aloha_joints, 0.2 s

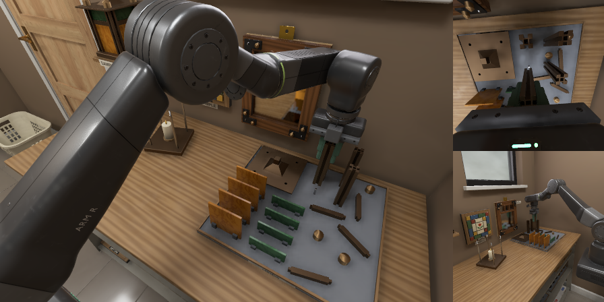R joints 19 65 34 0 80 -19, 716 -302 175, 0 0 -100, -1 -100 0, 24. Torso joints 521. Base. Camera 196 -311 596, 64 39 -66, 50 -87 -3
[0.340, 1.135, 0.600, -0.001, 1.402, -0.335, 0.22, 0.521, 0.000, 0.000, 0.000]

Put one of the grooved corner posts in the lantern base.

[0.338, 1.044, 0.730, 0.000, 1.367, -0.333, 0.00, 0.521, 0.000, 0.000, 0.000]
